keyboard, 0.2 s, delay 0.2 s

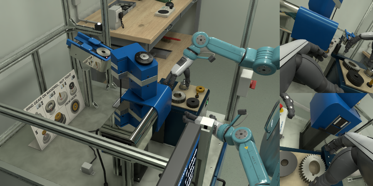R 166 731 1075, 0 100 -1, -86 0 -50, 86, tips 15 -3 125, 21 98 126, 4 98 125. L 233 753 907, -5 37 93, 99 11 1, 86, tips 15 3 125, 21 -97 125, 4 -98 125. Base. Camera 1030, 0 58 82, 100 0 0

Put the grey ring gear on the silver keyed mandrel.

R> f7
